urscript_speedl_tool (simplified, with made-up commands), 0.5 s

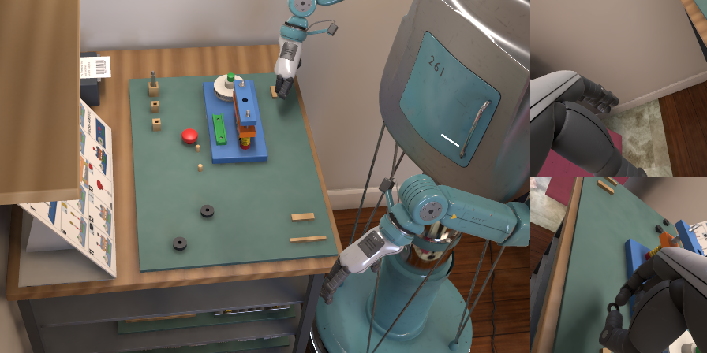R 152 1267 1360, 0 100 1, -33 1 -94, 3, tips 18 33 106, 18 58 108, 6 44 66. L 257 1184 770, 0 100 0, 84 0 55, 96, tips 15 12 123, 21 -106 124, 4 -106 125. Base. Camera 2105, 6 76 65, 100 -8 0

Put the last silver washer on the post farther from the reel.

right: speedl(in_tool([-0.042, 0.187, -0.121, -0.01, -0.01, -0.51]), a=5)
right: rq_move(255)
right: set_thumb([0.000, -0.004, 0.002])
right: set_index([-0.002, 0.000, 0.001])
right: set_middle([0.000, 0.001, 0.002])
left: speedl(in_tool([0.000, 0.000, 0.000, 0.00, 0.00, 0.00]), a=5)
left: rq_move(0)
left: set_thumb([0.000, 0.000, 0.000])
left: set_index([0.000, 0.000, 0.000])
left: set_middle([0.000, 0.000, 0.000])
set_base([0.000, 0.000, 0.000])
